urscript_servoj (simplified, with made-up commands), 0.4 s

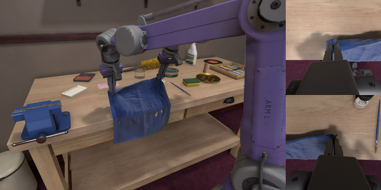R joints -29 9 95 -16 64 47, 485 50 1008, 37 -1 -93, -23 -97 -8, 3. L joints 21 7 97 19 64 -27, 501 310 998, 38 -11 -92, -5 -99 10, 4. Torso joints 271. Camera -99 538 1307, 74 -48 -47, -54 -84 1
right: servoj([-0.5056, 0.1650, 1.6565, -0.2833, 1.1170, 0.8164])
right: rq_move(245)
left: servoj([0.3590, 0.1232, 1.6973, 0.3259, 1.1125, -0.4770])
left: rq_move(243)
set_torso([0.271])

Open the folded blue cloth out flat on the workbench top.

right: servoj([-0.4137, 0.4267, 1.6846, -0.2860, 1.1002, 0.7106])
right: rq_move(251)
left: servoj([0.2672, 0.3580, 1.7070, 0.2484, 1.0779, -0.4355])
left: rq_move(239)
